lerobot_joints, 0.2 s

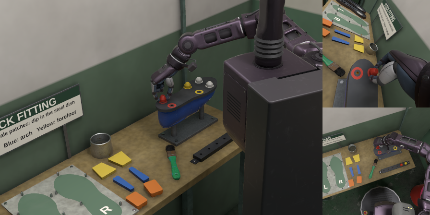R joints 96 15 -109 83 111 -39 -21, 509 98 161, 0 -1 -100, 18 98 -1, 9, tips 12 23 104, 13 53 105, 5 36 59, -8 34 53, -17 33 48. Torso joints 701. Base. Camera -838 569 959, 82 -28 -50, -35 -93 -5
{"j1.pos": 95.5, "j2.pos": 14.7, "j3.pos": -108.9, "j4.pos": 82.8, "j5.pos": 110.7, "j6.pos": -38.6, "j7.pos": -21.3, "grip.pos": 11, "thumb_x.pos": 11.8, "thumb_y.pos": 23.5, "thumb_z.pos": 103.8, "index_x.pos": 13.3, "index_y.pos": 53.2, "index_z.pos": 105.1, "middle_x.pos": 5.3, "middle_y.pos": 36.3, "middle_z.pos": 59.0, "ring_x.pos": -8.2, "ring_y.pos": 33.6, "ring_z.pos": 52.5, "little_x.pos": -17.4, "little_y.pos": 33.0, "little_z.pos": 47.6, "t1.pos": 700.7, "forward.pos": 0.0, "left.pos": 0.0, "turn_left.pos": 0.0}

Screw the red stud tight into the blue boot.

{"j1.pos": 105.5, "j2.pos": 12.0, "j3.pos": -122.6, "j4.pos": 91.7, "j5.pos": 92.3, "j6.pos": -25.9, "j7.pos": 20.4, "grip.pos": 0, "thumb_x.pos": 13.2, "thumb_y.pos": 32.7, "thumb_z.pos": 101.0, "index_x.pos": 14.9, "index_y.pos": 41.0, "index_z.pos": 101.1, "middle_x.pos": 5.2, "middle_y.pos": 36.3, "middle_z.pos": 56.7, "ring_x.pos": -8.3, "ring_y.pos": 33.6, "ring_z.pos": 50.9, "little_x.pos": -17.0, "little_y.pos": 32.9, "little_z.pos": 46.8, "t1.pos": 700.6, "forward.pos": 0.0, "left.pos": 0.0, "turn_left.pos": 0.0}
